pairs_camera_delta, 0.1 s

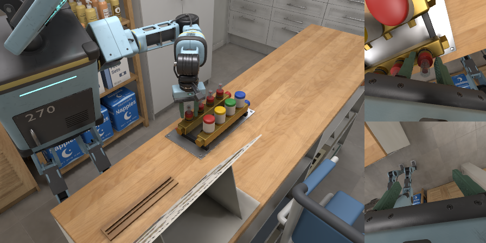R -634 92 567, 3 76 65, -80 41 -43, 110. L 25 -30 1061, 3 76 65, -98 13 -11, 40. Base. Camera 763, -3 -76 -65

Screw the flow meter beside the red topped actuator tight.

L: position x=+0 y=+0 z=+0 rotation rx=-0.8 ry=-19.8 rz=-17.3 | base forward=+0 left=+0 turn_left=+0.0
